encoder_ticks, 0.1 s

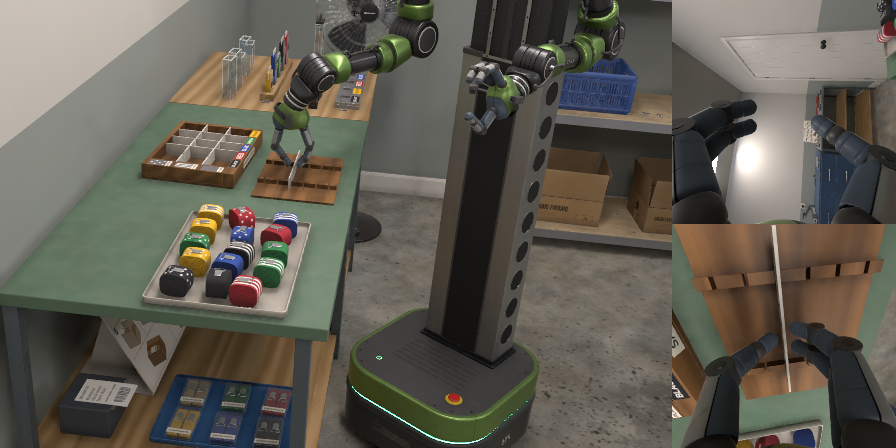R joints 5 -12 100 -27 -67 -125, 405 -281 46, -7 9 -99, -59 80 12, 13, tips 0 -15 145, 12 14 147, -12 15 146. L joints 3 -41 136 2 -35 -10, 441 221 349, 99 -6 16, 17 11 -98, 55, tips 0 37 135, 12 -35 135, -12 -36 136. Torso joints 817. Base. Camera 1850 1063 845, -69 -57 -44, -66 75 7
2102,1910,3190,1744,1283,626,13,0,-15,145,12,14,147,-12,15,146,2078,1585,3591,2067,1646,1939,55,0,37,135,12,-35,135,-12,-36,136,817,0,0,2048

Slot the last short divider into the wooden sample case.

2102,1912,3172,1740,1298,635,12,0,-15,145,12,14,147,-12,14,146,2078,1585,3591,2067,1646,1939,55,0,37,134,12,-36,136,-12,-36,136,817,0,0,2048
